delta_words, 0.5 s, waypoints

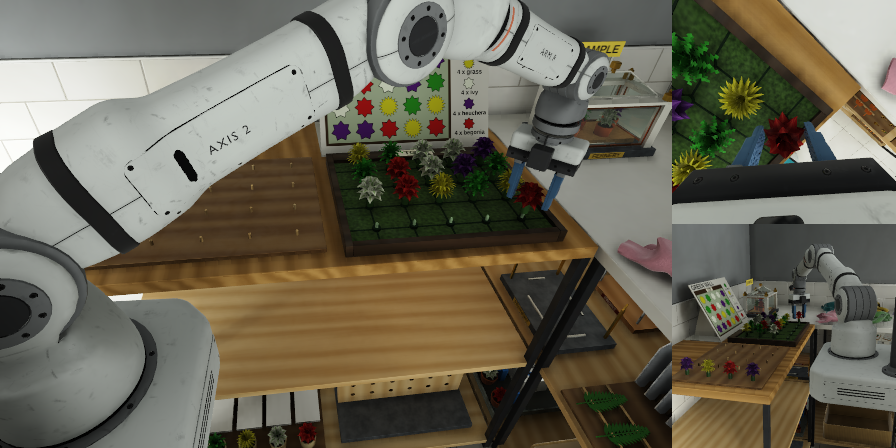R 359 427 626, 1 100 0, 79 0 -61, 52. Base. Camera 499, 1 62 78, 100 -2 0

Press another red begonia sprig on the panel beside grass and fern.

R down 24 tipaway 0 close 12
